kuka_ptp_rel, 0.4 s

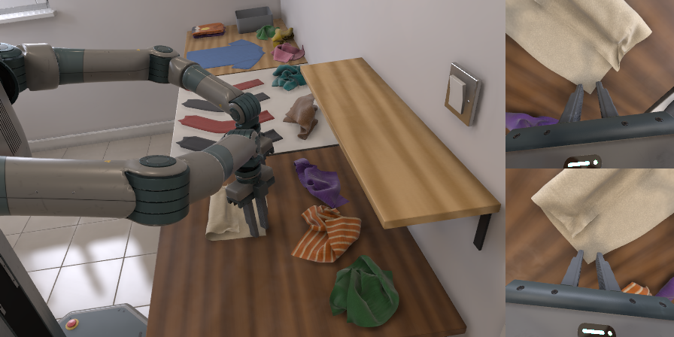R joints 80 7 -105 73 -99 73 -62, 657 12 775, 5 -5 -100, 75 66 0, 28. L joints 73 33 -90 83 -108 79 -86, 679 222 776, 5 4 -100, -68 74 -1, 29. Torso joints 709. Base. Camera 643 -810 1528, 2 83 -56, 99 -10 -11

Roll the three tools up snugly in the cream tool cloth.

R: PTP_REL {A1 -0.47, A2 -0.27, A3 -0.14, A4 -0.84, A5 -0.10, A6 -0.28, A7 -0.46}
R: GRIP(25.4)
L: PTP_REL {A1 -0.40, A2 -0.28, A3 -0.08, A4 -0.73, A5 -0.14, A6 -0.44, A7 -0.33}
L: GRIP(25.0)
